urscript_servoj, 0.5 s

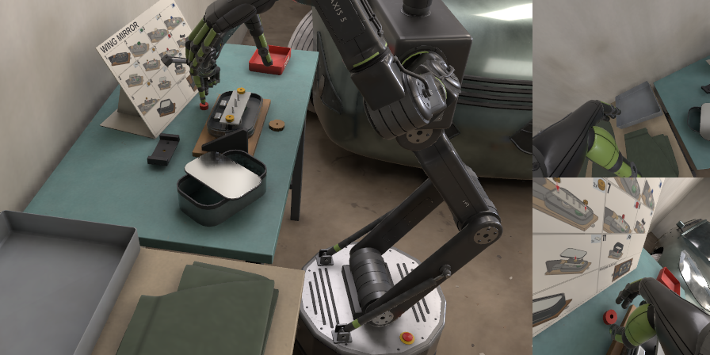R joints 96 32 -124 78 -103 89 -39, 533 -322 867, -1 0 -100, -5 -100 0, 35, tips 14 22 124, 24 72 125, 7 72 125, -10 40 66, -21 39 59. L joints 126 54 -68 75 84 -110 19, 459 382 1353, 0 0 -100, -100 0 0, 96, tips 15 12 123, 21 -106 124, 4 -106 125, -13 -107 122, -28 -104 102. Torso joints 428. Base. Camera 480 1217 1791, -7 -77 -63, -100 9 1
servoj([1.6710, 0.5610, -2.1696, 1.3699, -1.7956, 1.5511, -0.6801]) # right
rq_move(163) # right
set_thumb([0.014, 0.022, 0.124]) # right
set_index([0.024, 0.072, 0.125]) # right
set_middle([0.007, 0.072, 0.125]) # right
set_ring([-0.010, 0.040, 0.066]) # right
set_little([-0.021, 0.039, 0.059]) # right
servoj([2.2021, 0.9506, -1.1939, 1.3003, 1.4609, -1.9190, 0.3297]) # left
rq_move(0) # left
set_thumb([0.015, 0.012, 0.123]) # left
set_index([0.021, -0.106, 0.124]) # left
set_middle([0.004, -0.106, 0.125]) # left
set_ring([-0.013, -0.107, 0.122]) # left
set_little([-0.028, -0.104, 0.102]) # left
set_torso([0.428])
set_base([0.000, 0.000, 0.0000])

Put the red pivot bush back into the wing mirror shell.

servoj([1.6113, 0.5427, -2.1805, 1.3340, -1.8240, 1.5070, -0.6574]) # right
rq_move(184) # right
set_thumb([0.015, 0.026, 0.124]) # right
set_index([0.024, 0.068, 0.125]) # right
set_middle([0.007, 0.068, 0.125]) # right
set_base([0.000, 0.000, 0.0001])
